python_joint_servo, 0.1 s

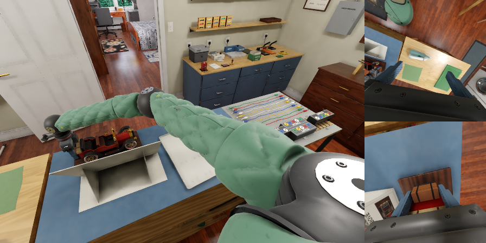R joints 77 3 -102 56 -94 72 -28, 909 140 77, 0 0 -100, 99 -13 0, 66. L joints 36 113 -17 114 116 -101 16, 469 651 655, 0 0 -100, 0 100 0, 110. Torso joints 883. Base. Head -34 41. Camera 133 -38 789, 62 -42 -66, -56 -83 1
right.servo_j([1.348, 0.050, -1.778, 0.973, -1.642, 1.263, -0.485])
right.gripper.move(0.066)
left.servo_j([0.629, 1.978, -0.289, 1.988, 2.027, -1.760, 0.277])
left.gripper.move(0.110)
torso.move(0.883)
base.move(0.000, 0.000, 0.000)
head.move(-0.589, 0.721)

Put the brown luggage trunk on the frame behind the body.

right.servo_j([1.365, 0.060, -1.772, 0.998, -1.636, 1.278, -0.475])
